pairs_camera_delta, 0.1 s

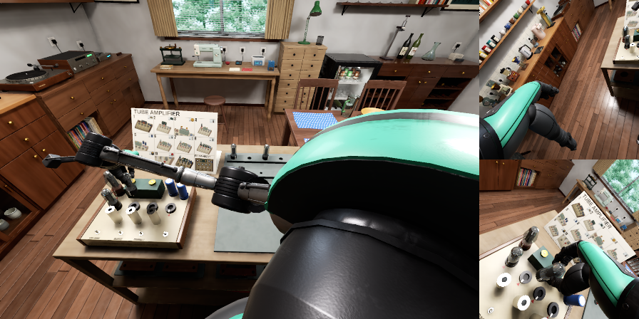R -372 62 604, -1 75 66, -28 -63 72, 19, tips 16 29 124, 26 64 126, 7 60 125, -11 43 56, -22 42 51. L -499 257 -53, -2 75 66, 77 43 -47, 96, tips 15 12 123, 21 -106 124, 4 -106 125, -13 -107 122, -28 -104 102. Base. Head -50 40. Camera 660, 2 -75 -66

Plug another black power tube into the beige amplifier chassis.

R: position x=-24 y=+30 z=+9 rotation rx=+0.0 ry=-1.4 rz=-0.6 grip=-15 thumb thumb_x=+3 thumb_y=+35 thumb_z=-16 index index_x=-6 index_y=-21 index_z=-8 middle middle_x=-2 middle_y=-17 middle_z=-9 ring ring_x=+0 ring_y=+0 ring_z=+0 little little_x=+0 little_y=+0 little_z=+0 | L: position x=+0 y=+0 z=+0 | base forward=+0 left=+0 turn_left=+0.0
